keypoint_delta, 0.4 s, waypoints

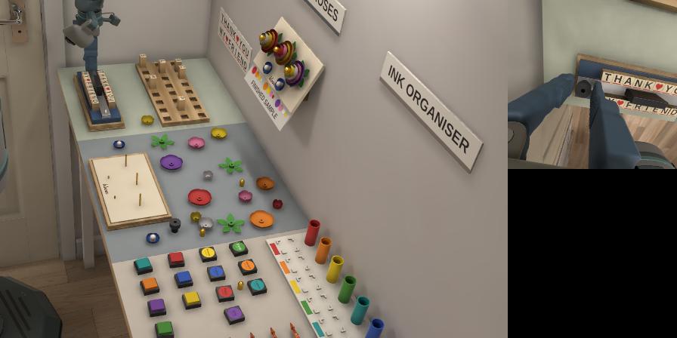R -338 968 1621, 0 100 0, 27 0 -96, 31. Base. Camera 1886, 8 62 78, 99 -13 0

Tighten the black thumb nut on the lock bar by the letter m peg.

R503501504503501467500501534 B500500500
